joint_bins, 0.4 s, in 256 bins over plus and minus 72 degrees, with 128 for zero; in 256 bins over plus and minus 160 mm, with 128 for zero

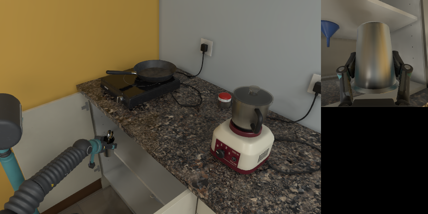R joints -31 -38 136 0 27 0, 360 178 721, 70 41 -58, -51 86 0, 64. Torso joints 58. Camera -47 -726 1561, 54 65 -54, 77 -64 1

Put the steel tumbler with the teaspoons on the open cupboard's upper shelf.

137 156 130 134 99 121 144 128
